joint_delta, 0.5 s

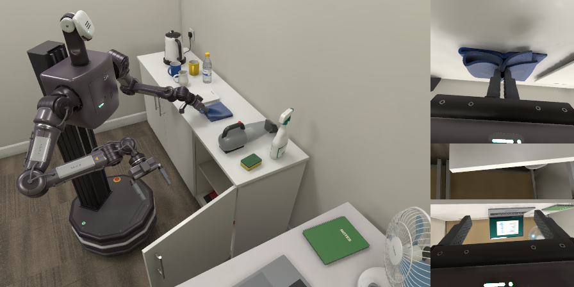R joints 13 59 -37 131 10 -86 72, 508 -290 876, 71 -41 -57, 50 87 0, 110. L joints -20 34 8 118 9 -71 49, 469 465 779, 51 51 -69, -71 70 0, 6. Torso joints 626. Camera 952 -1010 1802, -21 74 -64, 96 29 2

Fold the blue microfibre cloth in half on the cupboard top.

L527468542523461461471498
